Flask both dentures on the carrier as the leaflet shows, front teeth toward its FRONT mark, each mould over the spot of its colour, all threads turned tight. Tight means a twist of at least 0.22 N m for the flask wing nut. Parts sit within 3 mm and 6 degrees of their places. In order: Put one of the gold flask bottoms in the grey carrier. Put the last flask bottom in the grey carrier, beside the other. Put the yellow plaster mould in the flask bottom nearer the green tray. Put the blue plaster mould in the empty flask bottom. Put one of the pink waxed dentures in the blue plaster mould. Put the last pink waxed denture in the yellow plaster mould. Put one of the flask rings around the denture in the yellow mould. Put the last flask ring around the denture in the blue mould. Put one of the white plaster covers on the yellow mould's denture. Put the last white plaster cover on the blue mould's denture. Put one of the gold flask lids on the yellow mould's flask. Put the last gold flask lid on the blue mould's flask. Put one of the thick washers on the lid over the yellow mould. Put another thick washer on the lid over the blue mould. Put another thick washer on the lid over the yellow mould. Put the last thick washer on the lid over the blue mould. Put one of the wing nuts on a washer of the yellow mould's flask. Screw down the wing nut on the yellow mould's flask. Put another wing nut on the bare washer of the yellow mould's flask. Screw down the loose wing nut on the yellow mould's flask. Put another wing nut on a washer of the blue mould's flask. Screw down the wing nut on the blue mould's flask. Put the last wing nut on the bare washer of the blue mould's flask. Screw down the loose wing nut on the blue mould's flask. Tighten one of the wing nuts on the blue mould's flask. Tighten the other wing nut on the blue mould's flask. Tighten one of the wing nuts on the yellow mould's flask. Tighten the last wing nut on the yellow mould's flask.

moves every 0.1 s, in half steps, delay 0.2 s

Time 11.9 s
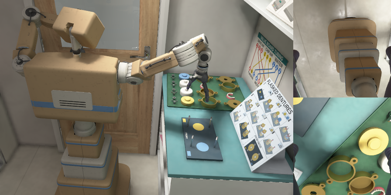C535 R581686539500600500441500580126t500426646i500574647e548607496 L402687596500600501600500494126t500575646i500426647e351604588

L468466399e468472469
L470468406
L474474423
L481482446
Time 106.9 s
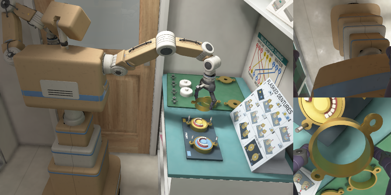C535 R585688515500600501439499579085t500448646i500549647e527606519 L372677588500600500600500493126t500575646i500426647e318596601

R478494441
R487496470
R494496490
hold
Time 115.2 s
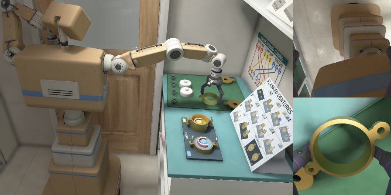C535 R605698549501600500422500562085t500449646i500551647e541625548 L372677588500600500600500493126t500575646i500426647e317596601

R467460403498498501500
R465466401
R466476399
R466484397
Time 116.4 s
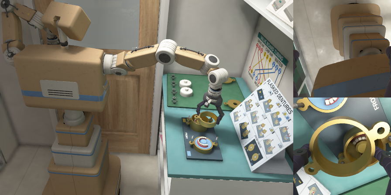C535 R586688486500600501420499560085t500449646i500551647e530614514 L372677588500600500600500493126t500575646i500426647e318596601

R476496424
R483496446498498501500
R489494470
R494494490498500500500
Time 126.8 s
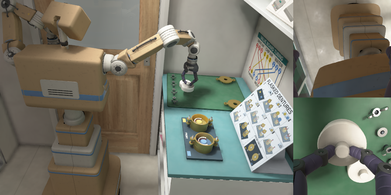C535 R576695581500600500417500556016t500483645i500516646e533608546 L372677589500600500600500493126t500575646i500426647e318595601

R503474396498500500500
R505474398
R505474396
R505474398
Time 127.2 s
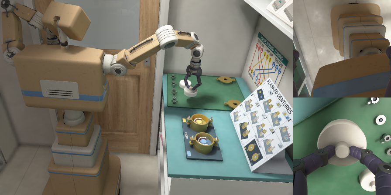C535 R577691561500600501417500556016t500483645i500516646e529604533 L372677588500600500600500493126t500575646i500426647e318596601

R503474396
R505476396
R505478398
R505482396
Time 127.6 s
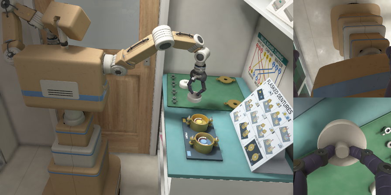C535 R579686539500600501417500555016t500483645i500516646e524601524 L372677588500600500600500493126t500575646i500426647e318596601

R504486394
R503494398
R504502402
R503520431
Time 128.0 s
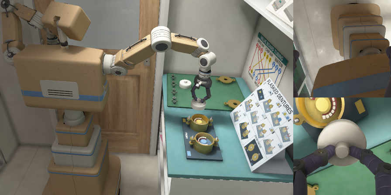C535 R580683518500600501417499555016t500483645i500516646e522601518 L372677588500600500600500493126t500575646i500426647e318596601

R500532461
R498524483
hold
hold
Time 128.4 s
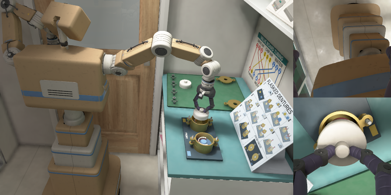C535 R581688503500600500417500556016t500483645i500516646e524605514 L372677588500600500600500493126t500575646i500426647e318596601

hold
R497508497
R497522497
R496530499
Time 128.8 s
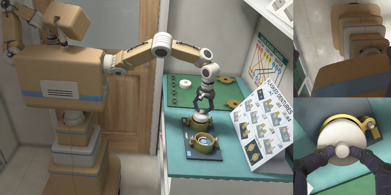C535 R581689502500600500417500556016t500483645i500516646e524606514 L372677588500600500600500493126t500575646i500426647e318596601

R498530500
R498528500
R496524499
R496514499
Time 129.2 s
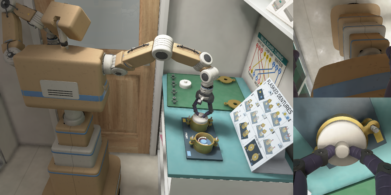C535 R581695502500600500417500556016t500483645i500516646e525608512 L372677588500600500600500493126t500575646i500426647e318596601

hold
hold
hold
R499498498t500506498i500491497
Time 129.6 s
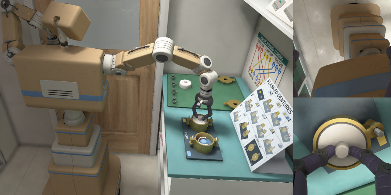C535 R581699502500600500417500556016t500483645i500516646e525610510 L372677588500600500600500493126t500575646i500426647e318596601

Rt500499500i500499500
Rt500498500i500502500
Rt500496500i500504500
Rt500495500i500506500
Rt500494500i500507500
Rt500494501i500507501
Rt500495501i500506501
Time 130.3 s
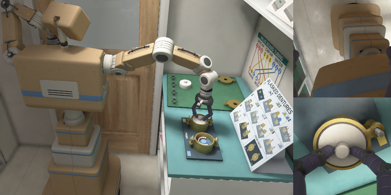C535 R581699502500600500417500556025t500479645i500520646e525610511 L372677588500600500600500493126t500575646i500426647e318596601

R498484500t500494501i500507501
R498458501t500494501
R497446522t500499500i500502500
R494456558t500502500i500498500
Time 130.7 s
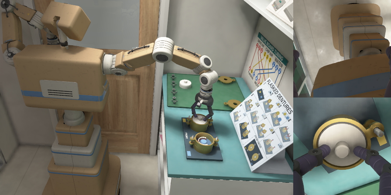C535 R581698502500600500417500556036t500473646i500526647e525610511 L372677588500600500600500493126t500575646i500426647e318596601

R494472589
R495488604
R496498606
R494502608
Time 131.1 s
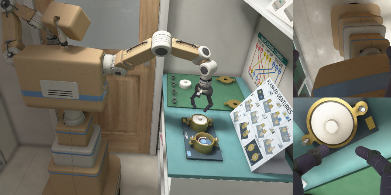C535 R581689513500600499417501555038t500472646i500527647e523604516 L372677588500600500600500493126t500575646i500426647e318596601

R494504608
R493506610
R494506608
R494506606
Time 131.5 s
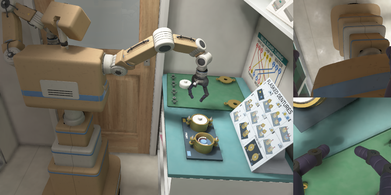C535 R580690536500600499417501556037t500473646i500526647e526603523 L372677588500600500600500493126t500575646i500426647e318596601

R494506608
R494506608
R496506608
R494506606
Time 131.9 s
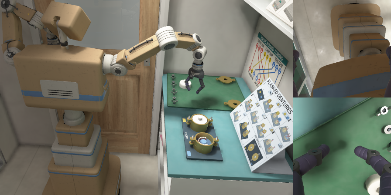C535 R579692559500600499417501556037t500473646i500526647e530605534 L372677588500600500600500493126t500575646i500426647e318596601

R494506606
R496506606
R496504608
R494504606
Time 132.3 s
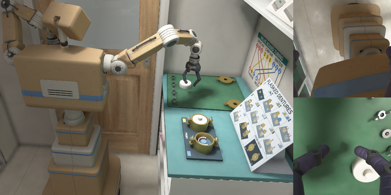C535 R578694583500600499417500556037t500473646i500526647e533608550 L372677588500600500600500493126t500575646i500426647e318595601

R494504589
R497502571
R497498545
R498496518
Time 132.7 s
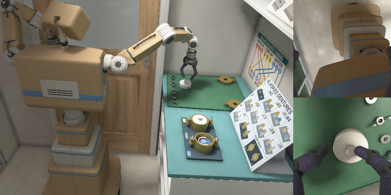C535 R577696606500600499417500556036t500473646i500526647e530615573 L372677589500600500600500493126t500575646i500426647e318595600

hold
hold
hold
R497514497
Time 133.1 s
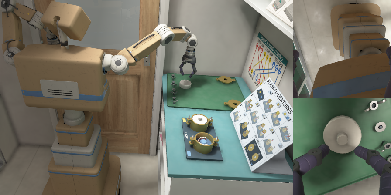C535 R577696610500600499417500556036t500473646i500526647e529616574 L372677588500600500600500493126t500575646i500426647e318595600

R497534497
R497542497
R499538498
R497528497
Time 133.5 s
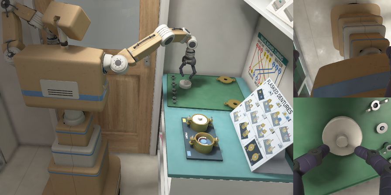C535 R577701610500600500417500555036t500473646i500526647e531619574 L372677588500600500600500493126t500575646i500426647e318595600

R497518497
R497506497
hold
hold
